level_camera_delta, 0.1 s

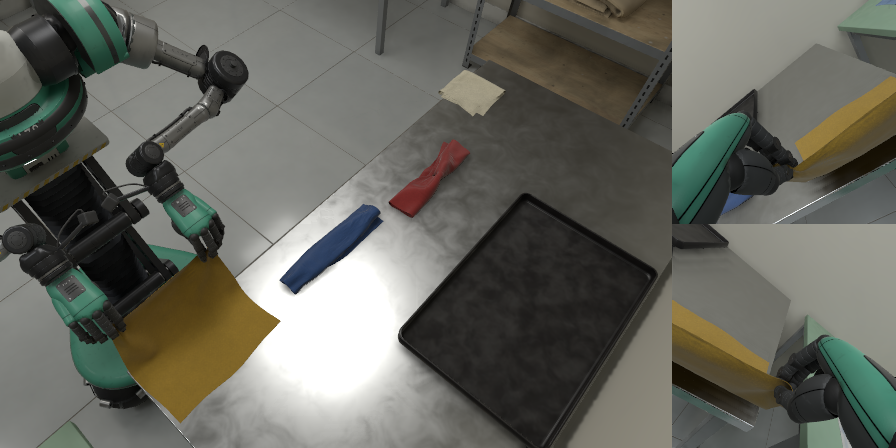R -417 906 398, 19 96 -18, 71 -27 -65, 0, tips 16 47 121, 21 57 126, 4 53 124, -12 50 121, -27 52 110. L -272 908 557, 18 96 -19, -71 26 65, 0, tips 12 -44 124, 22 -49 125, 5 -52 127, -13 -47 122, -28 -48 109. Base. Camera 1042, 0 82 57, 100 0 0

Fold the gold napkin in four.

R500500500t503518491i498483493m500496498r500501500l500501500 L500500500t507472487i497517493m500511494r500500500l500500500 B500500500
